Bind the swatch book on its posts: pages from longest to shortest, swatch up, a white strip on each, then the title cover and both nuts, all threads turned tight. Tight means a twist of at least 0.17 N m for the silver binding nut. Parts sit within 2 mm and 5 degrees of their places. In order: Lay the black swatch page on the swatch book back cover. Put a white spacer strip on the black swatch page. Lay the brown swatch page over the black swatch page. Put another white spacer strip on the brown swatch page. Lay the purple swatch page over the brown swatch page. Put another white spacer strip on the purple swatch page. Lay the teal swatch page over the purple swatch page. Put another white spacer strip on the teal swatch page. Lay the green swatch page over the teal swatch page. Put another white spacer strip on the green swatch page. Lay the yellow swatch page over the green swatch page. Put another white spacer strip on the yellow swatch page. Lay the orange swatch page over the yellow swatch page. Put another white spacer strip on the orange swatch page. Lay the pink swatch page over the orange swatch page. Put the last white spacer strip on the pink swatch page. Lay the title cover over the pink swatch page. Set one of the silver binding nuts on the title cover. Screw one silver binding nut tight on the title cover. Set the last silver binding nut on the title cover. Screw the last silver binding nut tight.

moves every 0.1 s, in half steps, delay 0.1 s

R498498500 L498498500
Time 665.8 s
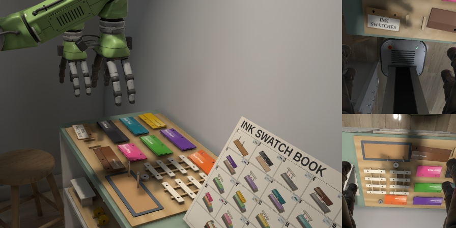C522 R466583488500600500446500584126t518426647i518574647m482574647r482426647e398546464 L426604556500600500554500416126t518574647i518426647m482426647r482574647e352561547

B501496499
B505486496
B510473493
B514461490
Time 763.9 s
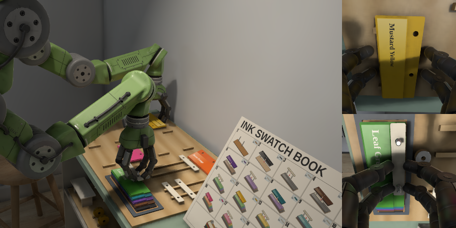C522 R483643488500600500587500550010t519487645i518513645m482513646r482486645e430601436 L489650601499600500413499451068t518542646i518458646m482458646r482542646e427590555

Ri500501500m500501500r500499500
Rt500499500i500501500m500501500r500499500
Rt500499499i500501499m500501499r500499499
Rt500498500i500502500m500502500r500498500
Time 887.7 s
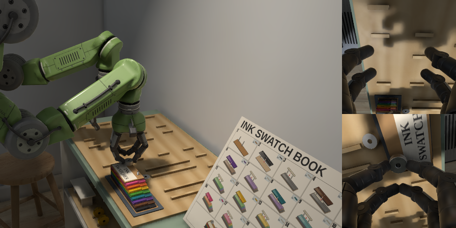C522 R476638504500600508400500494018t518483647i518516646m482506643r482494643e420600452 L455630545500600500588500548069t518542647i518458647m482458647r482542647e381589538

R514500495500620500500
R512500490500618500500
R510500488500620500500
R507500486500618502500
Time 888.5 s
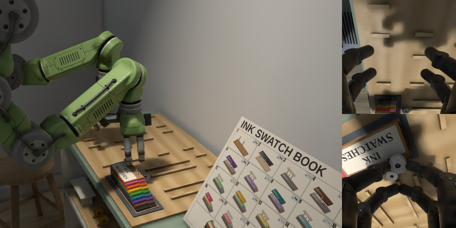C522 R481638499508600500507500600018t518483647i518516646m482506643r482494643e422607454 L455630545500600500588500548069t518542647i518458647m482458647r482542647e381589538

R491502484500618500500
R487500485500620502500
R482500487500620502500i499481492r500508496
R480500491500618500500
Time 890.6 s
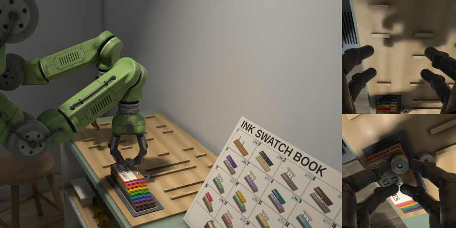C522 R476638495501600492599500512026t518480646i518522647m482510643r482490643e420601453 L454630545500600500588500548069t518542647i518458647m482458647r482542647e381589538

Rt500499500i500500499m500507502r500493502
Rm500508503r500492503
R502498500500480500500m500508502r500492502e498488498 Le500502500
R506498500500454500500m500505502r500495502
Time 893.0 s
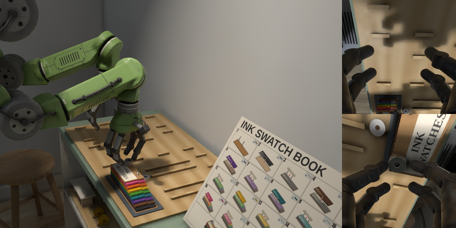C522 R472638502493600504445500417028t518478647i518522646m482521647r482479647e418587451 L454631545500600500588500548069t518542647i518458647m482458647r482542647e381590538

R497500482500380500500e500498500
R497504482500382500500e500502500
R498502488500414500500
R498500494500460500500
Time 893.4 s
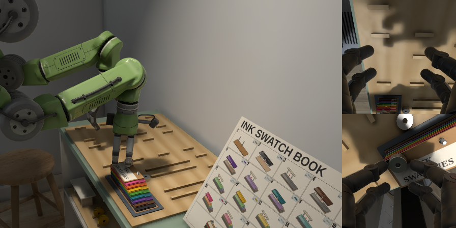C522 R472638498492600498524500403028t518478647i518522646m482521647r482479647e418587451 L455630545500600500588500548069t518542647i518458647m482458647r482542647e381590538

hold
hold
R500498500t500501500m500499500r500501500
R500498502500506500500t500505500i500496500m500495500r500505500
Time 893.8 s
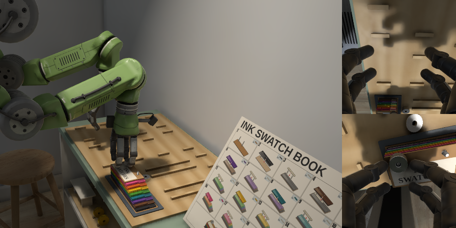C522 R472638498492600497533500406028t518478647i518522646m482521647r482479647e418587451 L454630545500600500588500548069t518542647i518458647m482458647r482542647e381590538

R500500504500528500500
R498500508500556500500t500505500i500496500m500495500r500505500
R498500512500586500500t501500500i500496500m500496500r500504500
R499498514500606498500i500499500
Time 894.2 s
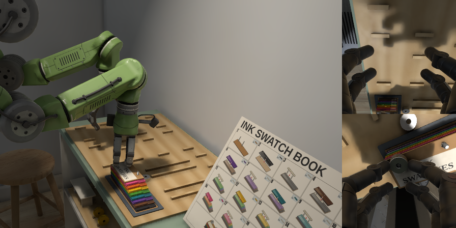C522 R472638500492600500497500400021t518482647i518519647m482516647r482484647e418589451 L454630545500600500588500548069t518542647i518458647m482458647r482542647e381590538

R503498514500616498500t500506498i500493498m500493498r500507498
R505500514500618500500t500513496i500486495m500487494r500513494
R510500512500620500500t500517493i500481492m500482491r500518491
R512498508500620500500m500487493r500513493
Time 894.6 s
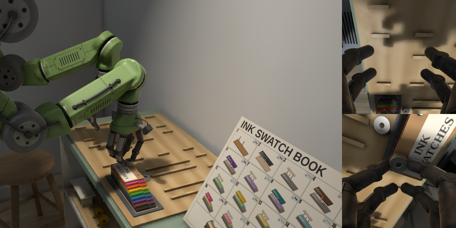C522 R473638503495600506423500436019t518482647i518517646m482506643r482494643e419596452 L454630545500600500588500548069t518542647i518458647m482458647r482542647e381590538

R514498505500618500500t500516493i500481492m500489495
R514498501500618500500t500515494m500490496r500510496
R514500497500620500500
R514500493500620500500
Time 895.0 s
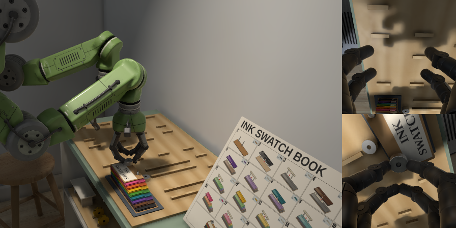C522 R477638504501600508401500515018t518483646i518517646m482506643r482494643e420601453 L455630545500600500588500548069t518542647i518458647m482458647r482542647e381590538

R512500490500620500500
R510500488500618500500
R507502486500618500500e504508502
R503504482500618502500e498496498 Le500502500
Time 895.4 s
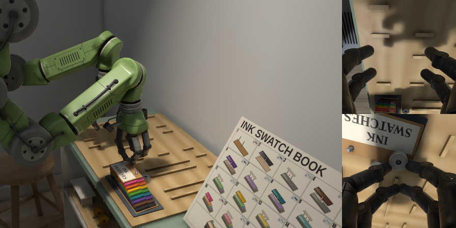C522 R481637502508600505446500584013t516485646i518514645m482506643r482494643e421605454 L455631545500600500588500548069t518542647i518458647m482458647r482542647e381590538

R497506480500620502500t502512495i500486495m500491496r500509496
R491508478500620502500t502511496i500493498
R491504482500620500500t501499502i500504503m500500501r500500501
R491502484500620500500t501491504i500509505m500509503r500491503
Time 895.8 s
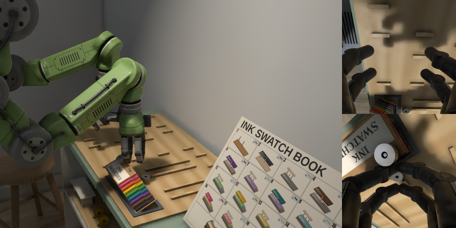C522 R481638498508600498528500596000t518493643i518506642m482506644r482494643e421605454 L454630545500600500588500548069t518542647i518458647m482458647r482542647e381590538

R488504488500616502500t501490504
R490502492500576500500t501490504m500507502r500493502
Rt501492503
Rt501492503
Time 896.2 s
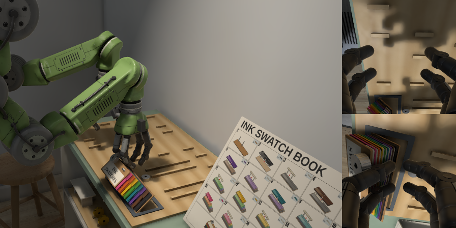C522 R480638496506600494574500567009t518488645i518514646m482514646r482486646e421604454 L455630545500600500588500548069t518542647i518458647m482458647r482542647e381590538

R498498500500500500500t501491503
hold
Rt501492503
hold
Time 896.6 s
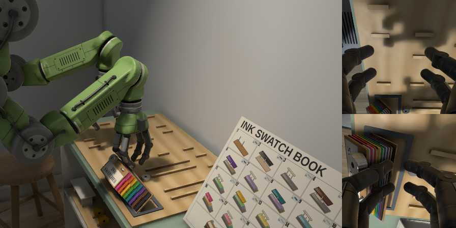C522 R480637496506600494575500566013t519485647i518514646m482514646r482486646e422603454 L455630545500600500588500548069t518542647i518458647m482458647r482542647e381590538

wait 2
R498504500t500494502
R500504502
R502502502
R504502502
R504502502t500495501e504494502
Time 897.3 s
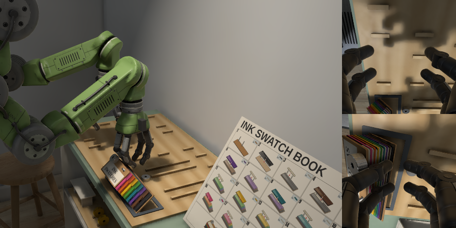C522 R481637497506600494575500566014t519484648i518514646m482514646r482486646e423603455 L454630545500600500588500548069t518542647i518458647m482458647r482542647e381590538

R506500504t500496501
R506500504t500497500
R508500504t500499500
R508498504t499500500
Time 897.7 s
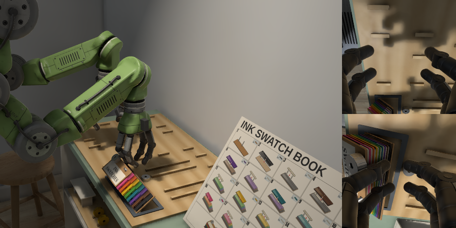C522 R482638498505600494574500567017t519481648i518514646m482514646r482486646e424603456 L454630545500600500588500548069t518542647i518458647m482458647r482542647e381590538

R508498504t499502499
R508498504t500503499
R508498504t500503499
R506498504t500503499
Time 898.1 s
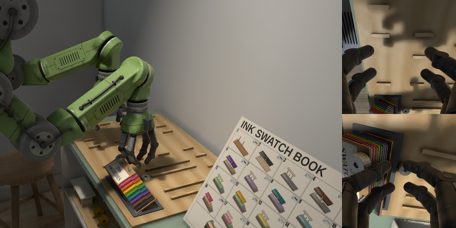C522 R484638499505600494574500567014t518483647i518514646m482514646r482486646e425602457 L454630545500600500588500548069t518542647i518458647m482458647r482542647e381590538

R506500504t500502500
R506498504
R504498504
R504498502
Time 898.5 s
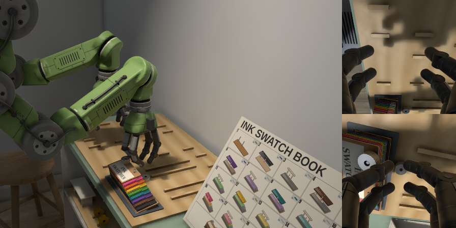C522 R486638500505600494574500567011t518487646i518514646m482514646r482486646e427602458 L455630545500600500588500548069t518542647i518458647m482458647r482542647e381590538

R504500502
R504500502t500498500
R504498502t500499500
hold
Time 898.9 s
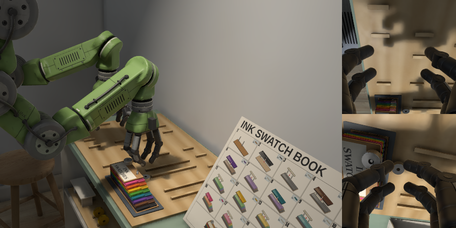C522 R487638500505600494574500567012t518486647i518514646m482514646r482486646e428602459 L454630545500600500588500548069t518542647i518458647m482458647r482542647e381590538

hold
hold
R504500492500484500500
R511500482500466502500
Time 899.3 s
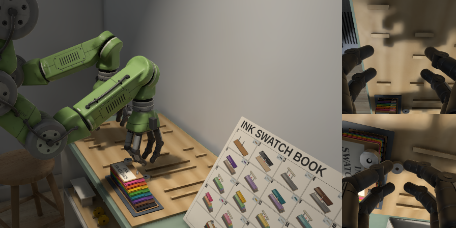C522 R487638501506600494574500568012t518485647i518514646m482514646r482486646e428602459 L454630545500600500588500548069t518542647i518458647m482458647r482542647e381590538

R517500471500446504500
R523502463502432504500
R528502455502424504500
R530502451500422504500
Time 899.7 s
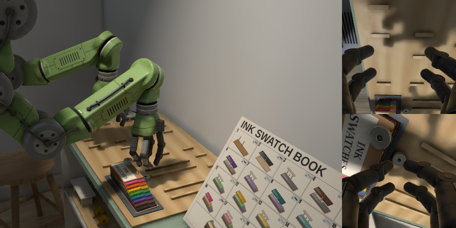C522 R492638494505600497540501592012t518485647i518514646m482514646r482486646e428601457 L454630545500600500588500548069t518542647i518458647m482458647r482542647e381590538

R532502447500422504500
R532504447500422506500
R528510447500422504500
R524514449500426504500
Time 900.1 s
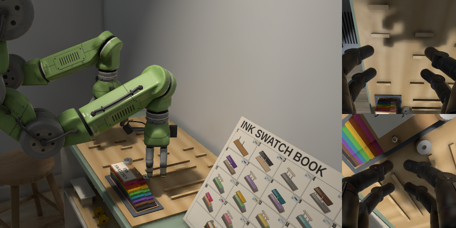C522 R499639484502600500485501599012t518485647i518514646m482514646r482486646e430599455 L454630545500600500588500548069t518542647i518458647m482458647r482542647e381590538

R520520453500444502500
R518524461500466500500
R509530472498484500500
R505528484
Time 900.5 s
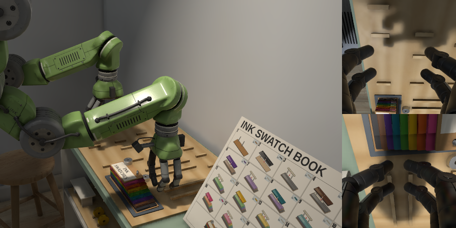C522 R503644475500600500452500588013t518485647i518514646m482514646r482486646e431599454 L455630545500600500588500548069t518542647i518458647m482458647r482542647e381590538

R500520494
R498512498
hold
hold
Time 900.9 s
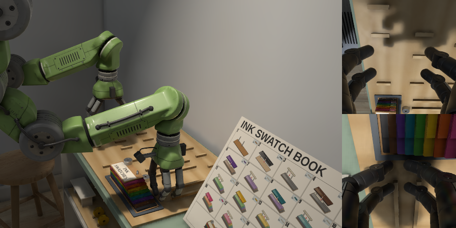C522 R503648473500600500451500587013t518485647i518514646m482514646r482486646e430600453 L455630545500600500588500548069t518542647i518458647m482458647r482542647e381590538

hold
R496500498
R494500498
R494498498
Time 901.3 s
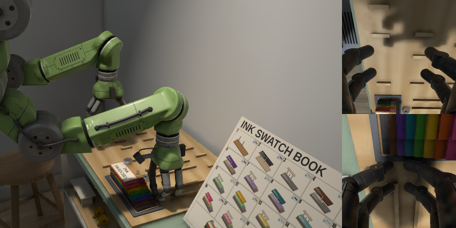C522 R503648473500600499451500587013t518485647i518514646m482514646r482486646e430600453 L455630545500600500588500548069t518542647i518458647m482458647r482542647e381590538

R494498498
R494498496
R494500496
R494498498
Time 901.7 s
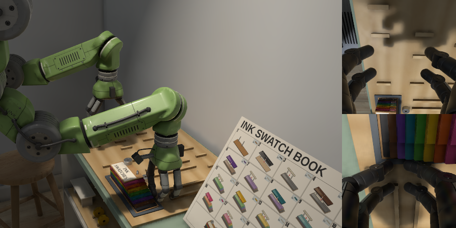C522 R502648472500600499451500587013t518485647i518514646m482514646r482486646e429600453 L455630545500600500588500548069t518542647i518458647m482458647r482542647e381590538

hold
R496498500
R496500498
hold
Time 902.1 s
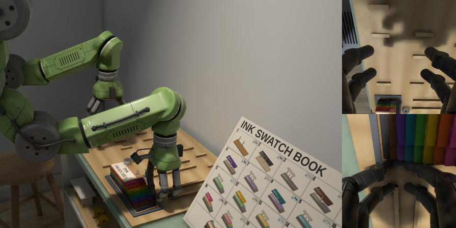C522 R501648472500600499451501587012t518485647i518514646m482514646r482486646e428600453 L455630545500600500588500548069t518542647i518458647m482458647r482542647e381590538

R496498498i500501500
hold
R496498500
hold
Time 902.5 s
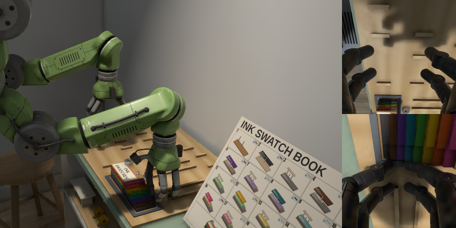C522 R501648472500600499451501587013t518485647i518514646m482514646r482486646e428600453 L455630545500600500588500548069t518542647i518458647m482458647r482542647e381590538

hold
R500498500
R502498502
R502500502
R504500502
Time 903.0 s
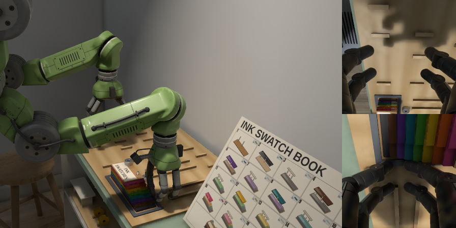C522 R502648472500600499451500587013t518485647i518515646m482514646r482486646e428600453 L454630545500600500588500548069t518542647i518458647m482458647r482542647e381590538

R504498502
R504498504
hold
hold
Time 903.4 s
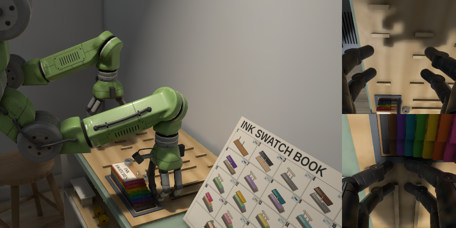C522 R503648473500600499451500587013t518485647i518515646m482514646r482486646e430600453 L455630545500600500588500548069t518542647i518458647m482458647r482542647e381590538

hold
R500494500 L498494500
R500482500e502482500 L498482500e500482500
R498464500e500466500 L498464500e500466500
R498450500e500454500 L498450500e502454500
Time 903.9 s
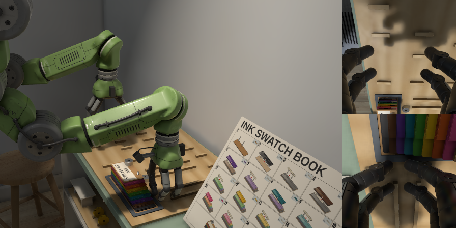C522 R503646473500600499451500587013t518485647i518515646m482514646r482486646e430597453 L455628545500600500588500548069t518542647i518458647m482458647r482542647e381586538

R498446500e502452500 L498446500e502452500
R498446500e502452500 L498448500e502450500
R498458500e500456500 L498460500e500456500
R498476500e500468500 L498476500e500470500
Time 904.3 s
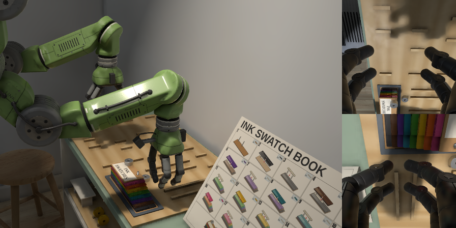C522 R503635473500600499451501587013t518485647i518515646m482514646r482486646e430587453 L454617545500600500588500548069t518542647i518458647m482458647r482542647e381576538

hold
hold
hold
hold
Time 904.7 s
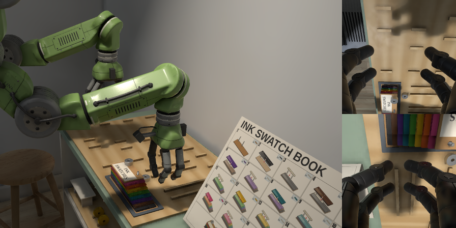C522 R503633473500600499451500587013t518485647i518515646m482514646r482486646e430585453 L455616545500600500588500548069t518542647i518458647m482458647r482542647e381575538

hold
R494498504502478500500t500494500i500506500m500506500r500494500
R492498510502452502500t500492500i500508500m500509500r500491500
R487498518502424502500
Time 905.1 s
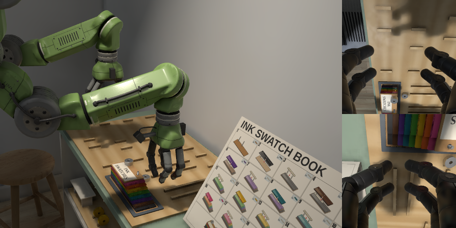C522 R502633474499600500438500578022t518481647i518519646m482519646r482481646e429585453 L455615545500600500588500548069t518542647i518458647m482458647r482542647e381575538

R483498521504404502500t500496500
R479498525504394502500i500502500
R477498529504392502500
R475498535504390502500
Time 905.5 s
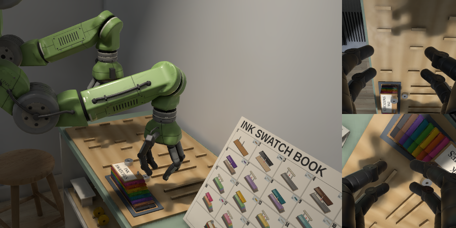C522 R498633479497600501402497517030t518477647i518523646m482523646r482477646e428582454 L455615545500600500588500548069t518542647i518458647m482458647r482542647e381575538

R473498537504392502500
R471498537504392502500
R469498537504392502500
R465500533504390502500
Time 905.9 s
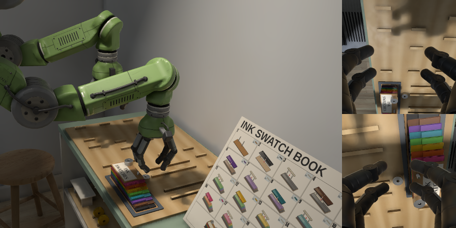C522 R493633487495600500418496443030t518477647i518523646m482523646r482477646e426579454 L455615545500600500588500548069t518542647i518458647m482458647r482542647e381575538

R461498528504392504500
R455498522504392504500
R455498518504392502500
R455498516504390502500
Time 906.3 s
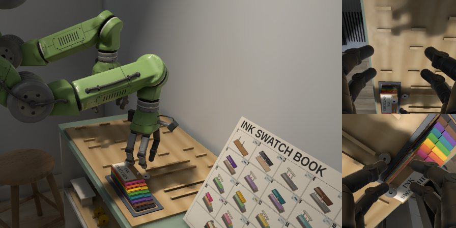C522 R484633492493600498482496402030t518477647i518523646m482523646r482477646e423576453 L455615545500600500588500548069t518542647i518458647m482458647r482542647e381575538

R457498514504392504500
R461500512504392504500
R468502511504396504500
R474504509504416502500
